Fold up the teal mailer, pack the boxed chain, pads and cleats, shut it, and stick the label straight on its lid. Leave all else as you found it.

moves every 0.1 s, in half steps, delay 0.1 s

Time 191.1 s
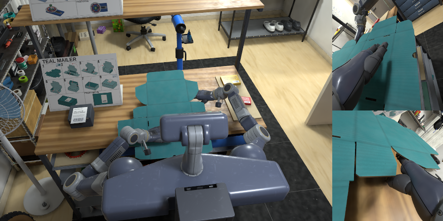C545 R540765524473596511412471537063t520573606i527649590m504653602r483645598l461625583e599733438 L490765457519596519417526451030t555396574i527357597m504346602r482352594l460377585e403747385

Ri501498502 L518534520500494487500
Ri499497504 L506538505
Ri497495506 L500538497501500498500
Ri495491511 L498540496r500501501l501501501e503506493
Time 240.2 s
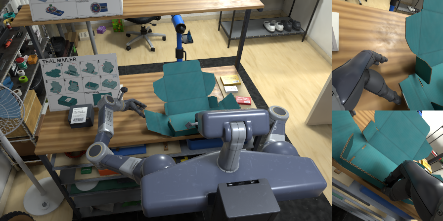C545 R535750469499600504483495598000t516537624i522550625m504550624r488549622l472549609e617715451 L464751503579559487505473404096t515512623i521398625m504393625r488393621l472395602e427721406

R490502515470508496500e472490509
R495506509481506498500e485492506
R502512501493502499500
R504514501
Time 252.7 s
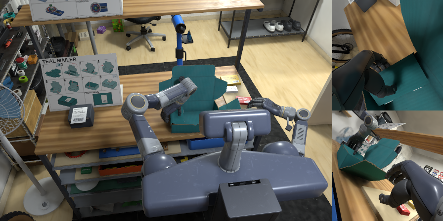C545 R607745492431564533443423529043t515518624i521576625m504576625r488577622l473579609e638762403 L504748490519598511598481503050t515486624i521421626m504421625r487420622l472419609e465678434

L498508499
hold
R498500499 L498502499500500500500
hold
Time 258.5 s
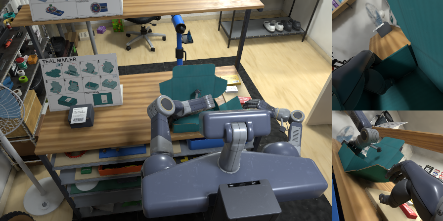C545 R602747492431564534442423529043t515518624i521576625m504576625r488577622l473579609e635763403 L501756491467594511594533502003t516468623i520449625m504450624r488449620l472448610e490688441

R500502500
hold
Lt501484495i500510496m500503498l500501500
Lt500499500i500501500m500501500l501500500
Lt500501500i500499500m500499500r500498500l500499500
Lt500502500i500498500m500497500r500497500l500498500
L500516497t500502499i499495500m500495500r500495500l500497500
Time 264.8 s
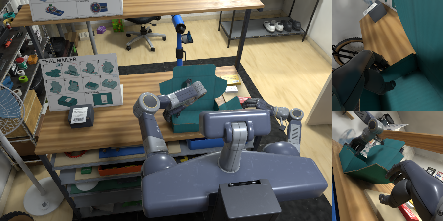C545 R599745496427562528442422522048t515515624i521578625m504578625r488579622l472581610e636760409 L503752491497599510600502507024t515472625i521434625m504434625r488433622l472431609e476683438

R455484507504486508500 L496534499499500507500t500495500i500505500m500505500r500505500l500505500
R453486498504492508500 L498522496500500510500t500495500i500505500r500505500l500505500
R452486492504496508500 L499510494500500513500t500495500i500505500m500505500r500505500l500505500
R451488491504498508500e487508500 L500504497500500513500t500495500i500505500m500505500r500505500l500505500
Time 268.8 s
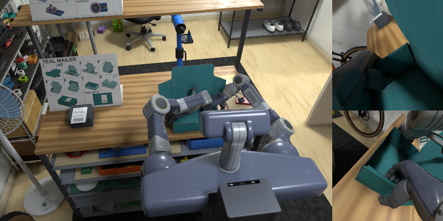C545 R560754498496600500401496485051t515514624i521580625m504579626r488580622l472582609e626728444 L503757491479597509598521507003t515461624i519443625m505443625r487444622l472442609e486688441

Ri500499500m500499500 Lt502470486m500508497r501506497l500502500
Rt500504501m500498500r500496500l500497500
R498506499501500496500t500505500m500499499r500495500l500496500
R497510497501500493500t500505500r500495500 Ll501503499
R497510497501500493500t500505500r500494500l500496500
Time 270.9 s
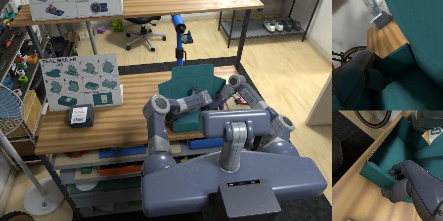C545 R562758498511599502402511485025t516535623i521576625m504575625r488574621l473575610e625725445 L503757491479597509598521507003t515462624i519443625m504443625r487444621l471443609e485688441

R497508497501500486500t503528487i500483496m500492498
R497510497504500483500l499498500
R495512496504500483500t503529486
R497514497
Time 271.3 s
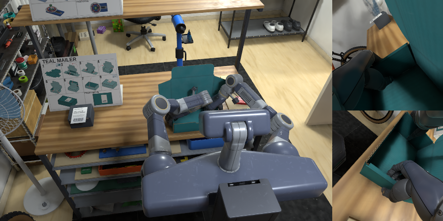C545 R562758498520598503403521485020t516536623i521571624m504571624r488570621l473573609e623722447 L503757491479597509598521507003t515462624i519443625m504443625r488444621l471443609e486688441

R497516497i499489498r500498500l500499500
R497516497
hold
hold
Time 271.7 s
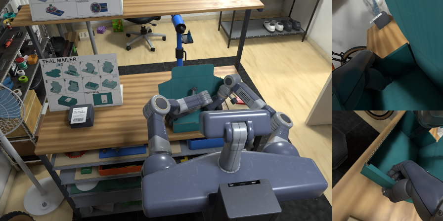C545 R563758498522597503404523486017t515537623i521568623m504569623r488568620l472571609e623722447 L503757491479597509598521507003t515462624i519443625m504443625r488444621l471443609e486688441

hold
R496514499501498498500i500492500r500499500
R494506498500498510500 Lt501471486l502503499
R490496497497498523500
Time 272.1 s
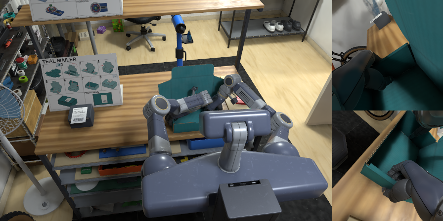C545 R563758498521598503403521485016t515537623i521568624m504569623r488568621l472571609e623722447 L503757491479597509598521507003t515462624i519443625m504443625r488444621l471443609e486688441

R485488496497500529500
R483480496497500529500t504528487i499488497m500496500r500497500l500498500
R484484495499498517500m500496499
R485496493t505528487
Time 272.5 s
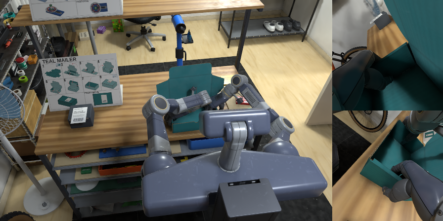C545 R562756499502600500401502486014t515539623i521567625m504568624r488567621l472570609e626727444 L501757491478597509597521507003t515461624i519442625m504443625r488443622l472442609e485688441

R485502493500498497500r500497499l500498500
R487504494501498493500i500491497m500498500
R488502496503498493500t505528486l500499500
R489502494502498494500 Lt500472487m500508496l502503499
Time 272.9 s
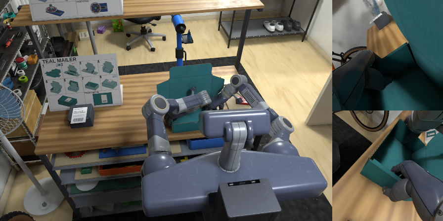C545 R562757498507600501401507485012t515539623i520566624m504567624r487566621l473568609e625726445 L501757491478597509598521507003t515461624i519442625m504443625r488443622l472442609e485687441

R491502495502498494500l500501500e495486506
R493502497501500496500e498484506
R494502495
R495502496r500498500
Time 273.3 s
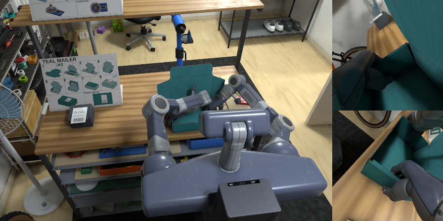C545 R562758498510599502402511485011t515540623i520566624m504567624r487566621l473569609e625725445 L502757491478597509597521507003t514461624i519442625m504443625r488443622l472442609e485688441

R495500496t505526487l500499500
R495500496
R495502496t505527487i500489497m500496499r500496499l500498500
hold
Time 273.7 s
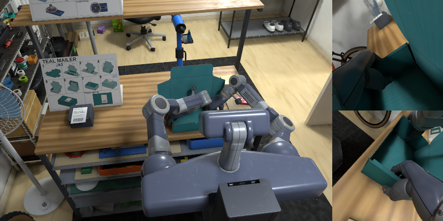C545 R563758498510599502402510485009t515542622i520566624m504567624r487565621l473568609e626725445 L502757491478597509597521507003t514461624i519442625m504443625r488443622l472442609e485688441

R494502495501498496500i500489497
R491502495501498493500i500490497r501497499l500499500 Lt500473487l501503499
R488502496502500488500i500490497m501496499r501498500l500499500
R488504496503500487500
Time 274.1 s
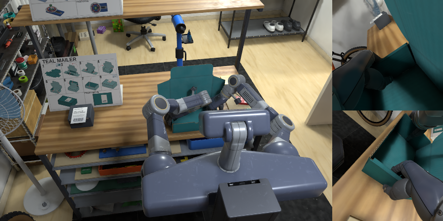C545 R563758499514599502402515485005t516544622i521564624m504564623r488563620l473567609e625724445 L502757491478597509597521507003t514461624i519442625m504443625r488443622l471442609e485688441

R489508494503498487500l500499500
R489510494502498488500m500497499l500499500
R491512495501500493500
R491514495l500499500
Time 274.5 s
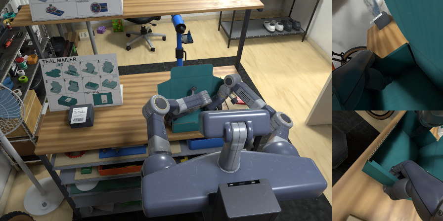C545 R563758499523597504404524486005t516544622i521563623m504564623r488563620l473566609e623722447 L502757491478597509597521507003t514461624i519442625m504443625r488443622l471442609e485688441

Rt504525487i499491498r500498500
Ri499492498
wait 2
Rt502513494i500496499m500499499r500499500
Rt501500500i501500500m500500501r501500500
Rt500499500i500502500m500502500r500502500l500502500
Rt500499500i500504501m500503501r500504500l500503500
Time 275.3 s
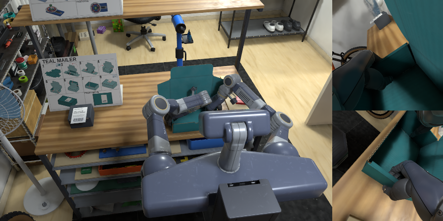C545 R563758498523597504404524486007t516540623i521561623m504563623r489562621l473565609e623722447 L502757491478597509597521507003t514461624i519442625m504443625r488443622l471442609e485688441

Rt500499499i500507501m500506500r500505500l500505500
R498510496t500491500i500512503m500510502r500506500l500505500
Rt500486500i500517503m500513502
Rt500486501i500520504m500514504r499504501
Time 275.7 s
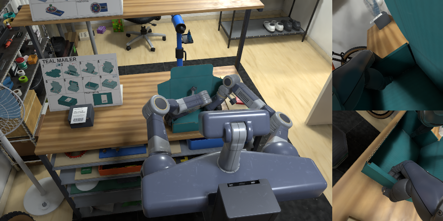C545 R562759498524597504404524485011t515537623i521561622m504565622r488567621l473570609e623722447 L502757491478597509597521507003t514461624i519442625m504443625r488443622l471442609e485688441

Rt500492501i500522504m500515504
Ri501523503m499514504l499501500
Ri501524503m499514504
Ri501525502m499513504
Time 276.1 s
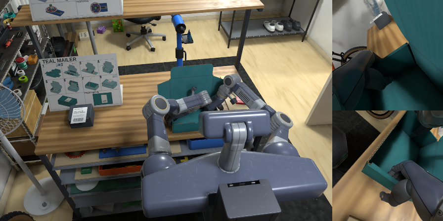C545 R563758498523597504404524486031t515523624i521567623m504572623r488571622l473572609e623722447 L502757491478597509597521507003t514461624i519442625m504443625r488443622l471442609e485688441

R497512497498498506500i501524502m499513504
R498504499496498517500i501524501
R501496498496500527500i501521500
R503488500496500530500i500512499m500505501 Lt500474488i501520492l500503499
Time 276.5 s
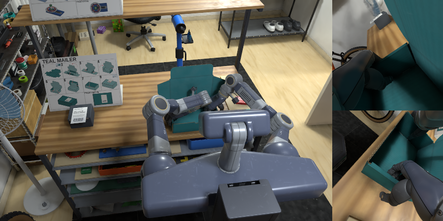C545 R562757498514599502402514485047t515523624i522589626m503582627r487571622l472572609e625725445 L502757491478597509598521507003t514461624i519442625m504443625r488443622l471443609e485688441

R501482498498500524500i499489500m500497499
R500490497498500512500i499480500m501489498 Li499518493r500505498l501502500
Ri500479500m501486498 Lt499472487i496513494l501502500
Ri500487500
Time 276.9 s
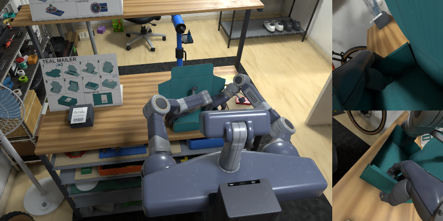C545 R562754498500600500401500485044t515523624i521583626m504581627r487571622l472572609e627727444 L503757491479597509598521507003t516462624i524443626m504444625r488444621l472444609e485688441

Ri500494500m500494499 Li499517492l501503499
hold
R498484499
R497454503500498500500e493460515 Li498516493
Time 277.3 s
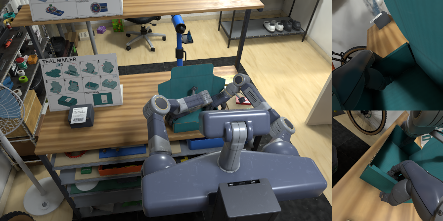C545 R562754498500600500401500485032t515523624i521570626m504570625r487571622l472572609e626726444 L503757491479597509598521507003t515462624i522443625m504444625r487444621l471444609e485688441

R501436506
R508436506501498498500
R516450505500498500500
R525468505
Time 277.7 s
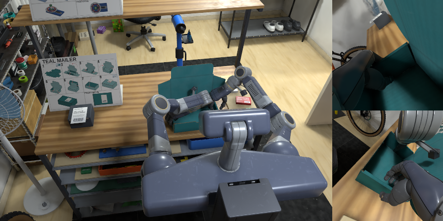C545 R563742500500600501401500483032t515523624i521570626m504570625r487571622l472572609e626719447 L503757491479597509598521507004t515462624i522443625m504444625r487444621l471444609e486688441

R523490503
R513506500
R504518498
R498520499
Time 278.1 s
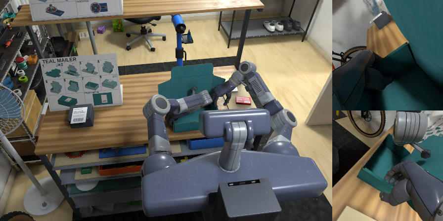C545 R568739501500600500402500483032t515523624i521570626m504570625r487571622l472572609e627718446 L503757491479597509598521507004t515462624i522442625m504444625r487444621l471444609e485688441

R497520497
R498526499500500497500m500501501
R501526498m500503502
R503526500
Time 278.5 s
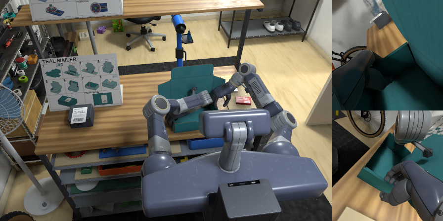C545 R567740501499600501402499482029t515523624i521568625m504568623r487571622l472572609e626719446 L503757491479597509598521507004t515462624i522442625m504444625r487445621l471444609e486688441

Ri500503501m500504504
Rm500505504
Ri500504501 Lt499473488i498517493l502503499
Rm500506505
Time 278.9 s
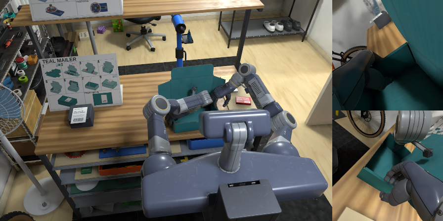C545 R567741501498600501402498482029t515523624i521568625m504567623r487571622l472572609e626719446 L503757491479597509598521507004t515462624i522443625m504444625r487445621l471444609e486688441

R504508495498504496500t500492500i500513500m500517504r500508500l500509500 Lt499486495i500509497m500504498r500502499l501501500
R506480489498512496500t500483500i500521499m500524504r500517500l500517500e514480499 Lt501500500i501500500m500501500r501500500l499500500
R513460484498522496500t500476500i500523499m500535501r500518501l500522497 Lt500501500i501498500m500498500r500498500l500498500
R525452482500530497500t500477500i500518500m500526498r500521500l500519495 Lt500502500i500497500m500497500r500497500l500498500
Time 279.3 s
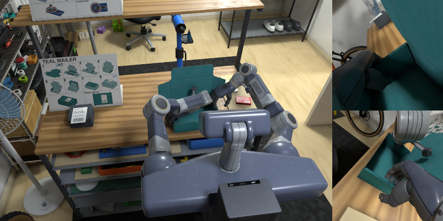C545 R568739500499600500401499486050t515516624i521581626m504581627r487579622l472582609e628718446 L503757491479597509598521507005t515463624i522442626m503443625r487444621l471444609e486688441

R535458482500536500500t500484500m500512498r500516499 L498488496501498496500t500503500i500496500m500496500r500496500l500498500
R539464483500538500500i500505500m500501499 L497460495502496488500t500509500i500493500m500492500r500491500l500491500
R541466482500538500500m500497500 L498438493502492481500t500513500i500490500m500490501r500488500l501487500e471454484
R539470480500536500500r500501500 L499432492504492480500t500510500i500493500m500492500l501490500e471452482
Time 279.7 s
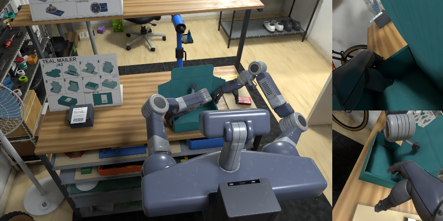C545 R575729497500600500401500512094t515492624i521600625m504604625r487601621l472600604e637717441 L503753491482598509598517508014t515467624i522437626m503438625r487439621l471440609e483686440

R539476478502536501500 L492436491502496481500t500505500l501493500e468456479
R537484476503536503500m500499500 L482444490498504483500
R536490472503536503500e540500460 L470460489496514489500
R536492472503538503500 L457480486494526495500e435492478
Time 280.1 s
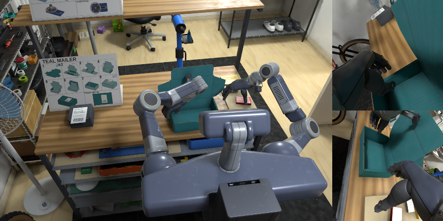C545 R584724493499600501408498539094t515492624i521601625m504602625r487602621l472601604e646717433 L502739489496599510599503511031t515477625i522430626m503430625r487430621l472428609e475676436

R537494471503538503500 L450492482493534499500e428506478
R534492471503536503500 L446496484493538499500e428510475
R536492472503536503500 L449496484494538501500e430512472
R536492472503536503500 L448496481493536502500e430524472
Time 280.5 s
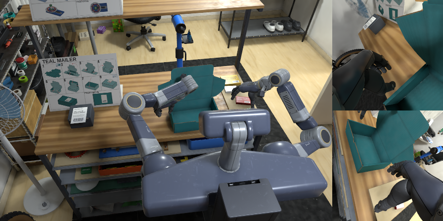C545 R593721486497600505425495566094t515492624i521601625m504601625r487602621l472601604e656719420 L490735486500600504599500483032t515477625i522430626m503430625r487429621l472428609e456676429

R537492471503536503500 L451496475495536503500e430530466
R536492472503536503500 L453494469497536503500e429532460
R536492472503536503500 L459492462500536503500e430532453
R537492471503538503500 L463492454503536503500e431542449
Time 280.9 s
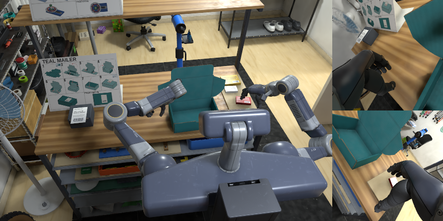C545 R601719481497600509447491584094t515492624i521601625m504601625r487602621l472601604e662719411 L480734480499600501590502457032t515477625i522430626m503430625r487429621l472428609e440684420

R537492471503538503500 L464492450505536504500e433548443
R536492472503536503500 L464490450505536504500e438538434
R536492472503536503500 L462490451505536504500e443530425
R536492472503536503500 L462490451505536504500e448510411
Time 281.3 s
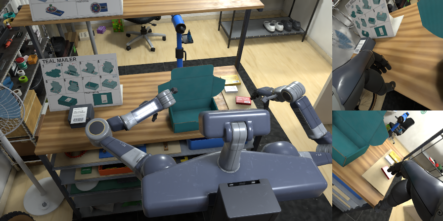C545 R610717475497599512473488595094t515492624i521601625m504601625r487602621l472601604e665719402 L472731470497600505574506433032t515477625i522430626m503430625r487429621l472428609e426693405

R528494479502528501500 L464492450505536504500e453502400
R513498487500514500500 L464492450505538504500e461510393
L465492451505538504500
L464490450505536504500e478548397
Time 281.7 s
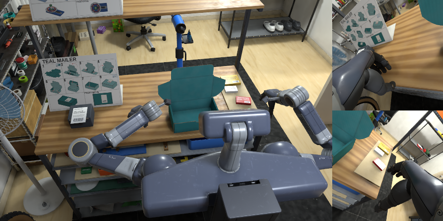C545 R614716471498599514490486599094t515492624i521601625m504601625r487602621l472601604e666717399 L464729460496599510552511415032t515477625i522430626m503430625r487429621l472428609e417697382

L464490450505536504500
L462492451503536503500
L464492450503536503500
R501502498 L464492450505538504500
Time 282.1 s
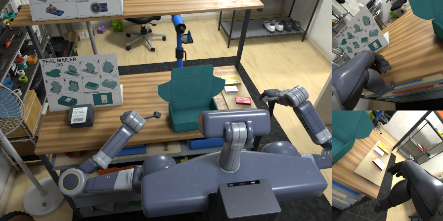C545 R614716471499599513489487599094t515492624i521601625m504601625r487602621l472601604e666717399 L456726449497599514527515405032t515477625i522430626m503430625r487429621l472428609e416710358

L472494462505530504500
L487498481
hold
L500502500
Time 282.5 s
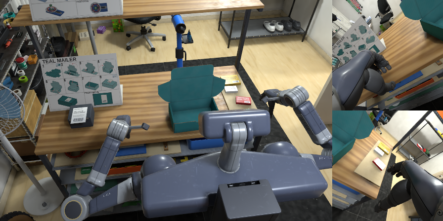C545 R614716471499599513489487599094t515492624i521601625m504601625r487602621l472601604e666717399 L451725443498598518511518402032t515477625i522430626m503430625r487429621l472428609e419717350

hold
hold
hold
R503502497 L503504497
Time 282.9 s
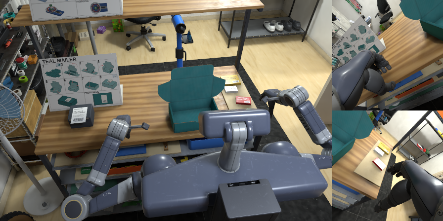C545 R614716471499599513489487599094t515492624i521601625m504601625r487602621l472601604e666717399 L451725443498598517511517402032t515477625i522430626m503430625r487429621l472428609e418717350

hold
hold
hold
B504499500
